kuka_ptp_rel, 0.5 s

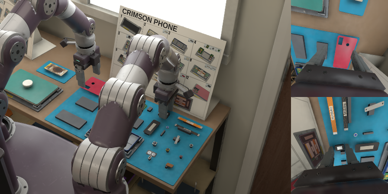R joints -11 60 8 69 0 43 -82, 562 -94 20, 0 0 -100, -100 -4 0, 37. L joints 3 46 12 83 0 39 -95, 526 217 68, 0 0 -100, 100 -2 0, 78. Torso joints 714. Base. Camera -397 -586 1066, 63 38 -67, 52 -85 1

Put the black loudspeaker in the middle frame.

R: PTP_REL {A1 -0.05, A2 0.44, A3 0.12, A4 -0.24, A5 0.00, A6 -0.33, A7 0.05}
